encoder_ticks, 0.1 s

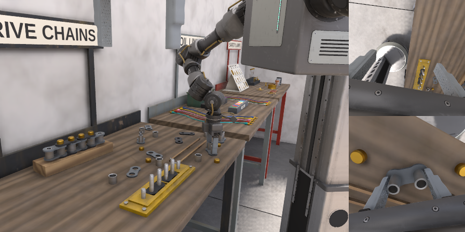R joints 50 51 -120 129 -46 -56 -32, 180 -303 21, 0 0 -100, -6 100 0, 65. L joints 140 44 -136 109 -71 30 -164, 481 380 448, -1 0 -100, 77 -64 0, 110. Torso joints 932. Base. Camera 470 760 440, -11 -96 -25, -99 11 3
2612,2628,680,3511,1522,1410,1679,65,3638,2543,496,3285,1235,2386,178,110,932,0,0,2048

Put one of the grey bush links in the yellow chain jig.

2629,2621,674,3531,1488,1407,1723,55,3637,2544,496,3285,1235,2386,177,110,932,0,0,2048
